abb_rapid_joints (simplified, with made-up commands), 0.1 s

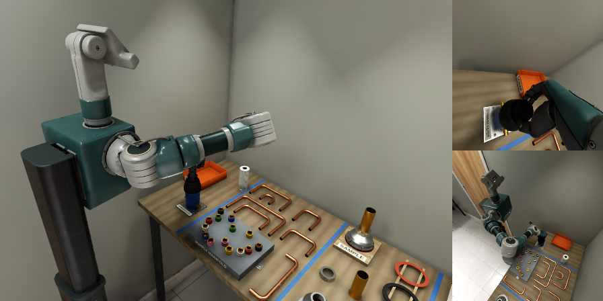R joints 101 31 -126 119 -137 39 -108, 465 25 1016, -1 0 -100, 74 67 -1, 41, tips 14 17 124, 25 74 126, 6 74 126, -10 43 56, -22 42 51. Torso joints 830. Base. Camera -329 -690 1711, 73 50 -47, 59 -81 5
MoveAbsJ [101.4,31.0,-125.5,118.6,-136.6,39.1,-108.0], v10, fine, tool0;
g_MoveTo 41.5;
Set_thumb [14.3,17.2,124.4];
Set_index [25.3,73.8,126.2];
Set_middle [5.7,73.7,126.0];
Set_ring [-10.0,43.3,55.7];
Set_little [-21.8,41.6,50.8];
Set_torso [829.5];
Set_base [0.0,0.0,0.0];

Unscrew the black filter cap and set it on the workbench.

MoveAbsJ [98.2,29.8,-121.7,120.3,-139.0,51.4,-96.0], v200, fine, tool0;
g_MoveTo 43.7;
Set_thumb [14.3,14.2,124.4];
Set_index [25.3,74.8,126.2];
Set_middle [5.7,73.6,125.9];
Set_ring [-10.1,43.6,55.5];
Set_little [-21.4,41.6,50.8];
